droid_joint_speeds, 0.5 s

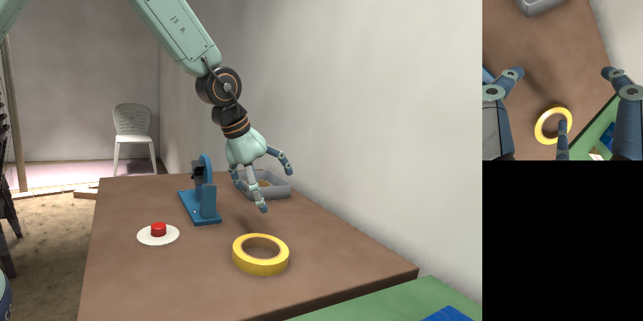R joints 1 13 114 0 13 62, 534 -13 109, 50 -1 -87, 37 -90 23, 131, tips 0 -73 147, 63 37 147, -63 37 146. Torso joints 183. Base. Camera 192 -521 327, 47 85 -25, 88 -46 8

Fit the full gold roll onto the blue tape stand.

[-0.01, 0.01, -0.01, -0.03, 0.00, 0.04, 0.08, 0.000, 0.000, 0.000, 0.000, 0.000, 0.000, 0.000, 0.000, 0.000, 0.000, -0.093, -0.145, 0.000]
